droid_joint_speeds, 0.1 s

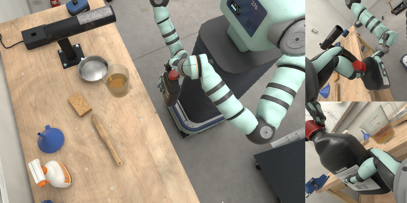R joints 61 21 -118 91 -32 -85 -110, 388 71 943, 21 98 0, 98 -21 -2, 51, tips 11 4 105, 18 66 105, 4 67 105. L joints 52 49 -47 122 96 -83 26, 378 66 1078, 1 3 -100, -31 95 3, 31, tips 12 -17 104, 13 -60 105, 3 -61 105. Torso joints 369. Camera 664 433 1875, -18 -33 -93, -91 41 3

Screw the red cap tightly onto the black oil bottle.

[0.00, 0.00, 0.00, 0.00, 0.00, 0.00, 0.00, 0.56, 0.000, 0.000, 0.000, 0.000, 0.000, 0.000, 0.000, 0.000, 0.000, 0.09, -0.04, 0.00, -0.28, 0.63, -0.09, -0.92, 0.80, 0.000, 0.000, 0.000, 0.000, 0.000, 0.000, 0.000, 0.000, 0.000, 0.000]
